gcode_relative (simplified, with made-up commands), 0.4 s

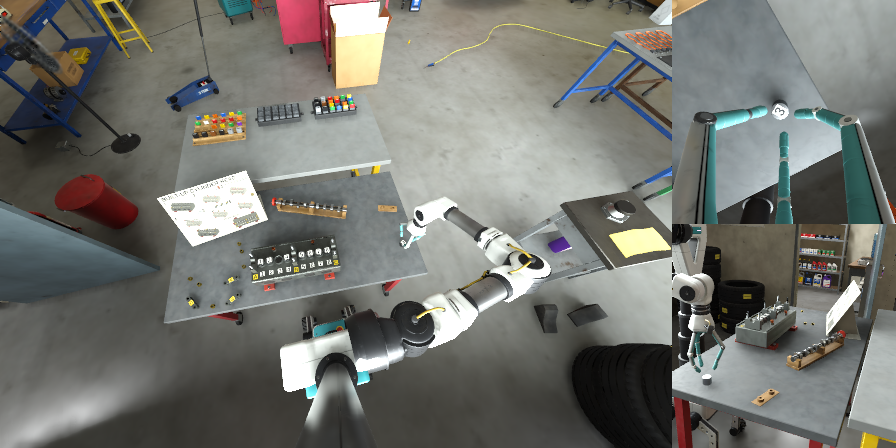R 402 -478 70, 0 0 -100, -92 -39 0, 44, tips 0 -36 199, 21 13 199, -21 12 199. Base. Camera 43 -27 1136, 45 -10 -89, -23 -97 -1

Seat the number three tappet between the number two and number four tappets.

G91 G1 X0.6 Y0.2 Z-5.8 A0.0 B0.0 C0.0 S45.2
